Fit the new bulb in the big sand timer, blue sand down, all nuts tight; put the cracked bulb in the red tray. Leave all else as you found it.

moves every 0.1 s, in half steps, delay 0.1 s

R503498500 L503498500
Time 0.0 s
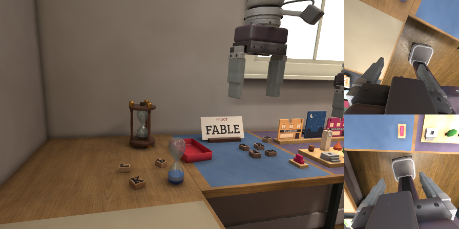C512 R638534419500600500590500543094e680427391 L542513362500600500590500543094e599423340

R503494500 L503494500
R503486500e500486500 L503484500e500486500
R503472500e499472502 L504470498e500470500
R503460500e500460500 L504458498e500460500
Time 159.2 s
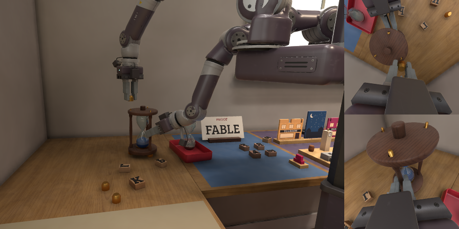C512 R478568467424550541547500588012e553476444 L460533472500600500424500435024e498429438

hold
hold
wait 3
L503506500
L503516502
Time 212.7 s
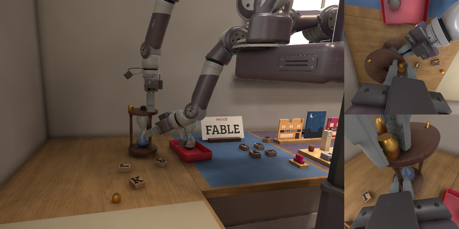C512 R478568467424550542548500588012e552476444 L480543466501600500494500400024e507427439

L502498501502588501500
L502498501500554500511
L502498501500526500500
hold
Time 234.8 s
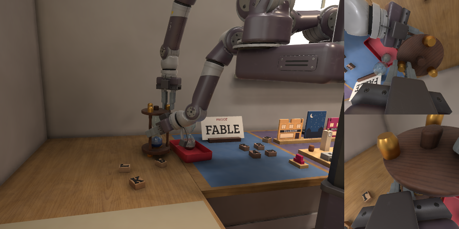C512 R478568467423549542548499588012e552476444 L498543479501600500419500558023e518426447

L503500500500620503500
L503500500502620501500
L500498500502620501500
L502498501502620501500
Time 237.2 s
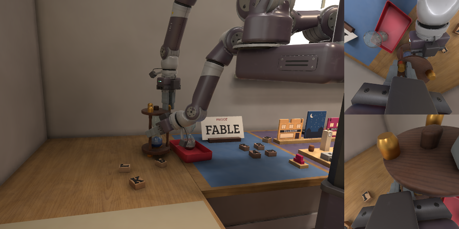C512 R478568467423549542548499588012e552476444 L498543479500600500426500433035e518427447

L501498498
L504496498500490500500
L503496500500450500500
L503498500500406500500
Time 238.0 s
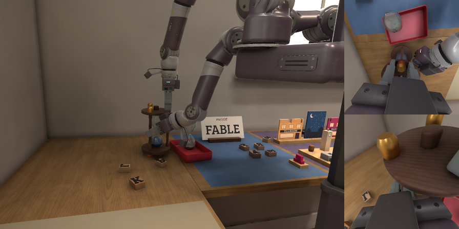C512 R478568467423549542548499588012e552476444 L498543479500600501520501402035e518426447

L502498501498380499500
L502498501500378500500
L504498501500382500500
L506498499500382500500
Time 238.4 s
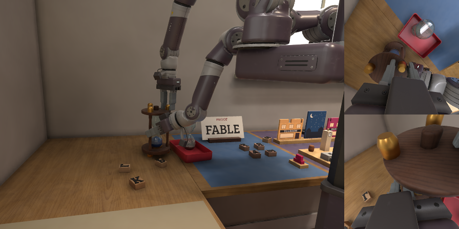C512 R478568467423549542548499588012e552476444 L498543479500600500589500454035e518426447

L503498500500380500500
L503498500501380498500
L503496500501378498500
L503496500498380499500
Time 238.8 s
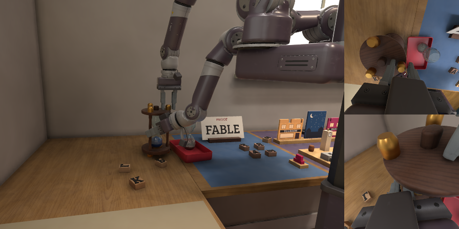C512 R478568467423549542548499588012e552476444 L498543479500600501591500540035e518426447

L503498500498380499500
L503498500500380500500
L503498500500380500500
L503498500500380500500
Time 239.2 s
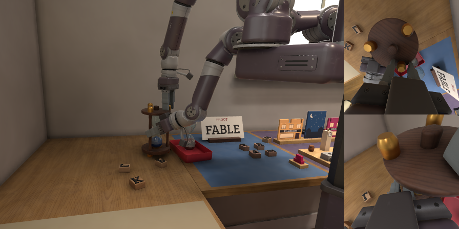C512 R478568467423549542548499588012e552476444 L498543479500600500526500597035e518426447

L503498500500380500500
L503498500500380500500
L503498500500380500500
L503498500502380501500
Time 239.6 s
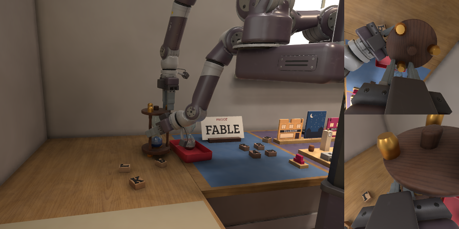C512 R478568467423549542548499588012e552476444 L498543479500600500440500580035e518426447

L503498500502382501500
L503498500500380500500
L503496500501378498500
L503498500500384500500
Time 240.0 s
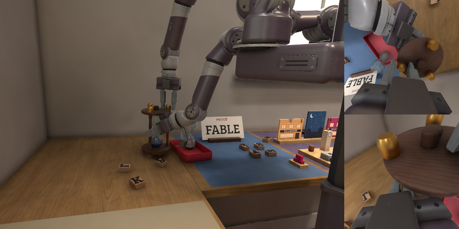C512 R478568467423549542548499588012e552476444 L498542479500600500400500503035e518426447

L503498500500416500500
L503498500500450500487
L503498500500478500500
hold
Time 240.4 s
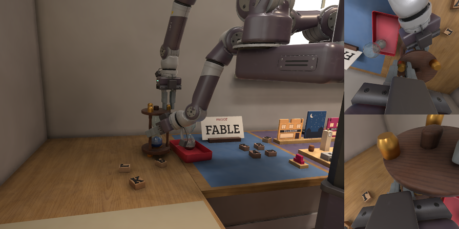C512 R478568467423549542548499588012e552476444 L498542479500600500408500460024e518426447

L503498500500500500497
hold
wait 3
L503498500500550500500
L503498500500600500500
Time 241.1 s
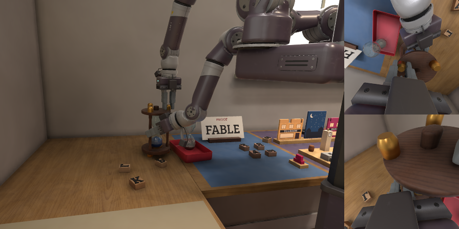C512 R478568467423549542548499588012e552476444 L498542479500600500403500474024e518426447

L503498500499616502500
L503498500500618503500
L503498500502620501500
L501498498500622500500
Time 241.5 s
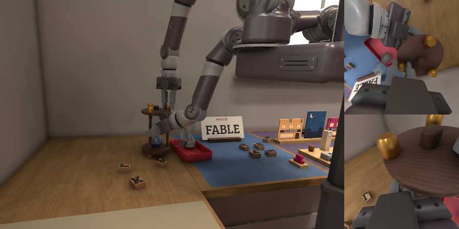C512 R478568467423549542548499588012e552476444 L498543479500600500418500558024e518426447

L500498500500622503500
L502498501500622503500
L502498501500618503500
L502498501502620501500
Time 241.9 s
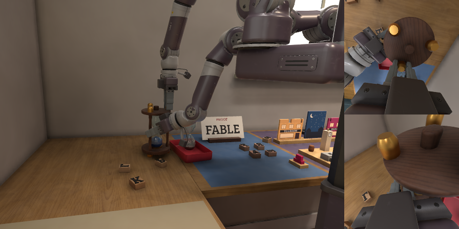C512 R478568467423549542548499588012e552476444 L498543479500600500495500600024e518426447

L502498501502620501500
L503498500502620501500
L502498501500618503500
L502498501500620503500
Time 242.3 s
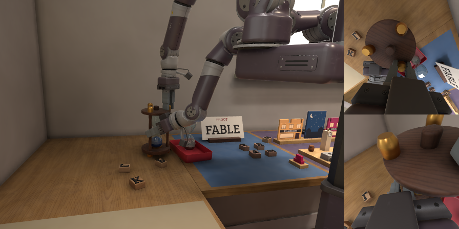C512 R478568467423549542548499588012e552476444 L498543479500600500574500567024e518426447

L502498501502620501500
L503498500500620500500
L503498500502620501500
L503498500500622503500
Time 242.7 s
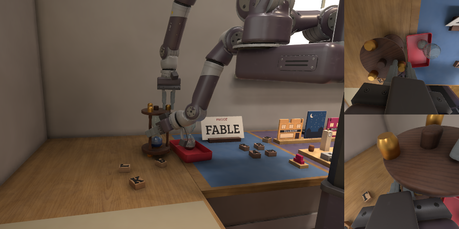C512 R478568467423549542548499588012e552476444 L498543479501600500599499483024e518426447

L503498500500620503500
L502498501500620503500
L502498501502620501500
L502498501502622501500
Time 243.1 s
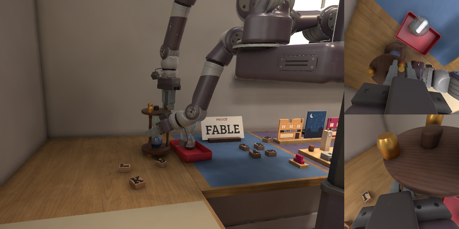C512 R478568467423549542548499588012e552476444 L498543479501600500548500412024e518426447

L503498500500620503500
L503498500500620503500
L503498500502620501500
L503498500502614501500
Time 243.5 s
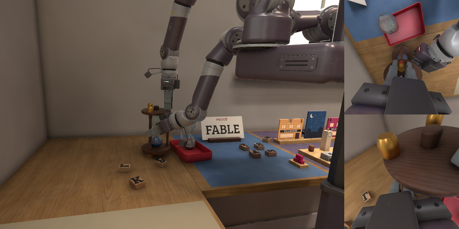C512 R478568467423549542548499588012e552476444 L498543479500600500461500408024e518427447

L503498500502584501500
L503498500502550501511
L502498501502522501500
hold
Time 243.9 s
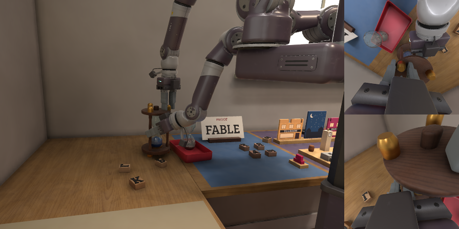C512 R478568467423549542548499588012e552476444 L498543479500600500426500433035e518426447

L503498500
L504498498500492500500
L503498500500450500500
L503498500500404500500
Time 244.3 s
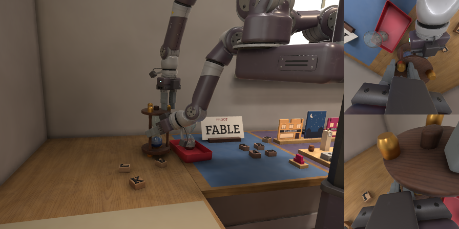C512 R478568467423549542548499588012e552476444 L498543479500600500437500422035e518426447

L503498500500384500500
L503498500500380500500
L503498500500380500500
L503498500501380498500
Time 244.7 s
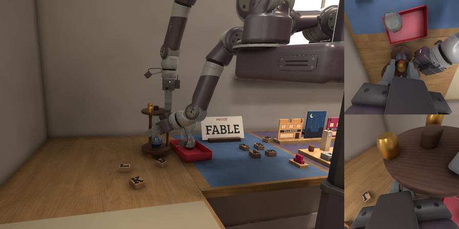C512 R478568467423549542548499588012e552476444 L498543479500600500520500402035e518426447

L503498500501382498500
L503498500498380499500
L503498500498380499500
L503498500500380500500
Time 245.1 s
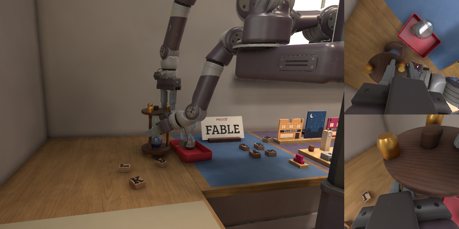C512 R478568467423549542548499588012e552476444 L498543479500600500589500454035e518426447

L503498500500380500500
L503498500500382500500
L503498500500382500500
L503498500500380500500
